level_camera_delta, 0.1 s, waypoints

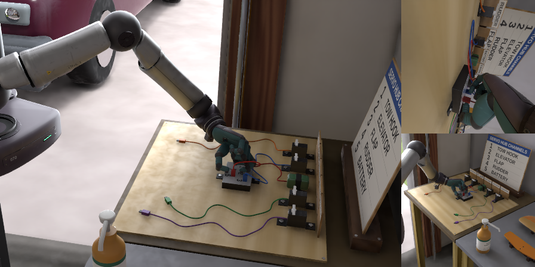R 122 803 1240, -8 47 -88, 99 -5 -12, 15, tips 18 26 107, 17 68 107, 6 45 72, -10 40 66, -21 39 59. Camera 833, 2 48 88, 100 -4 0

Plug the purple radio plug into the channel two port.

R500497502500500500497t500501500i500497501m500499500r500500500l500501500
